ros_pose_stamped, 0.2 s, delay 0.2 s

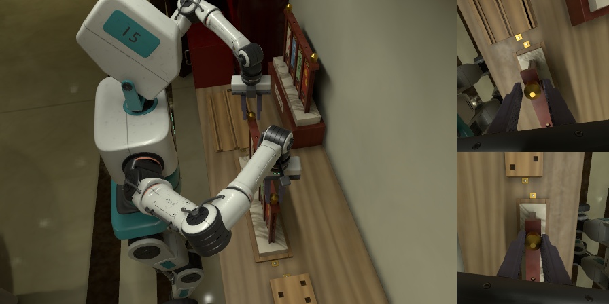R 406 -272 1069, 0 0 -100, -98 20 0, 27. L 425 86 1069, 0 0 -100, 97 -25 0, 38. Base. Camera 197 -879 2029, 9 65 -76, 98 -20 -6
right_pose: {position: {x: 0.4057, y: -0.2723, z: 1.0687}, orientation: {x: 0.632, y: -0.775, z: 0.000, w: 0.002}}
right_gripper: {position: 0.0266}
left_pose: {position: {x: 0.4251, y: 0.0865, z: 1.0685}, orientation: {x: 0.790, y: 0.613, z: -0.001, w: 0.001}}
left_gripper: {position: 0.0376}
base: {forward: 0.0000, left: 0.0000, turn_left: 0.000}

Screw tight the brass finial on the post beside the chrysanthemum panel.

right_pose: {position: {x: 0.4058, y: -0.2723, z: 1.0688}, orientation: {x: 0.632, y: -0.775, z: 0.000, w: 0.002}}
right_gripper: {position: 0.0416}
left_gripper: {position: 0.0305}
base: {forward: 0.0001, left: 0.0001, turn_left: 0.000}
